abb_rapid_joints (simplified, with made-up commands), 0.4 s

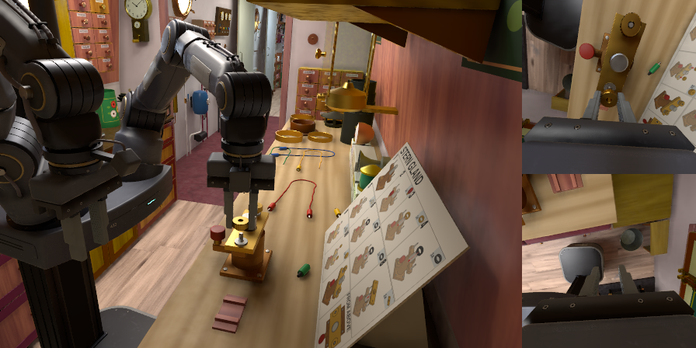R joints -39 10 -53 111 -14 59 -10, 372 -315 155, -1 0 -100, 6 -100 0, 33. L joints -39 65 -2 48 -14 80 151, 532 -133 137, 0 0 -100, 94 34 0, 28. Torso joints 543. Base. Camera 750 -629 453, -32 87 -38, 93 36 4
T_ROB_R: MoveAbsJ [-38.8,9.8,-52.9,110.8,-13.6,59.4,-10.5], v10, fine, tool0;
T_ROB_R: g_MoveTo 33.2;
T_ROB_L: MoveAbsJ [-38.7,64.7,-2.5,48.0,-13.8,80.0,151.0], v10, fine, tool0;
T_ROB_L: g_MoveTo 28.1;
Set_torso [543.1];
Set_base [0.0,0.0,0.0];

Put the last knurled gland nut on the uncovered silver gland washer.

T_ROB_L: MoveAbsJ [-38.6,64.2,-2.5,48.6,-13.8,79.6,150.9], v10, fine, tool0;
T_ROB_L: g_MoveTo 20.3;
Set_base [0.2,0.0,0.0];
